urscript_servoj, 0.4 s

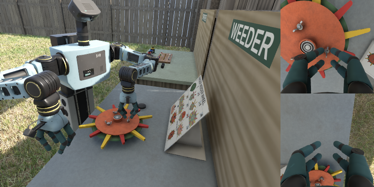R joints 88 80 -75 104 -88 102 2, 434 -408 198, 2 -1 -100, -92 -39 -1, 30, tips 19 -23 131, 19 23 131, -19 23 131, -19 -23 131. L joints 83 10 -82 91 -97 97 119, 424 -40 125, 0 0 -100, 78 62 0, 14, tips 19 15 131, 19 -15 131, -19 -15 130, -19 17 131. Torso joints 677. Base. Camera 898 -578 619, -53 71 -46, 79 61 3
servoj([1.5354, 1.3925, -1.3016, 1.8163, -1.5407, 1.7859, 0.0274]) # right
rq_move(187) # right
set_thumb([0.019, -0.023, 0.131]) # right
set_index([0.019, 0.023, 0.131]) # right
set_middle([-0.019, 0.023, 0.131]) # right
set_ring([-0.019, -0.023, 0.131]) # right
servoj([1.4501, 0.1711, -1.4377, 1.5922, -1.6920, 1.6842, 2.0744]) # left
rq_move(223) # left
set_thumb([0.019, 0.015, 0.131]) # left
set_index([0.019, -0.015, 0.131]) # left
set_middle([-0.019, -0.015, 0.130]) # left
set_ring([-0.019, 0.017, 0.131]) # left
set_torso([0.677])
set_base([0.000, 0.000, 0.0000])

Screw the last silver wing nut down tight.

rq_move(188) # right
set_middle([-0.019, 0.022, 0.131]) # right
servoj([1.4255, 0.1726, -1.4707, 1.5885, -1.7155, 1.6487, 1.9261]) # left
rq_move(243) # left
set_thumb([0.019, 0.011, 0.131]) # left
set_index([0.019, -0.010, 0.131]) # left
set_middle([-0.019, -0.011, 0.131]) # left
set_ring([-0.019, 0.010, 0.131]) # left
set_base([0.000, 0.000, 0.0004])
